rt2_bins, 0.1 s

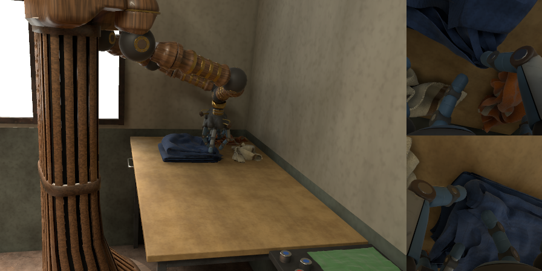R 676 130 888, -1 1 -100, -76 65 1, 40, tips 0 -30 179, 146 0 157, 0 29 179, -145 0 158. L 793 332 882, 0 0 -100, -76 65 0, 35, tips 0 27 179, 146 0 157, 0 -27 178, -146 0 157. Base. Camera -386 -1558 1484, 49 83 -26, 87 -49 7

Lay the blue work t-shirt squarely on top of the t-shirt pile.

0 128 128 126 128 128 128 203 128 128 128 128 128 128 128 128 128 128 128 128 128 128 128 128 128 128 209 128 128 128 128 128 128 128 128 128 128 128 128 128 128 128
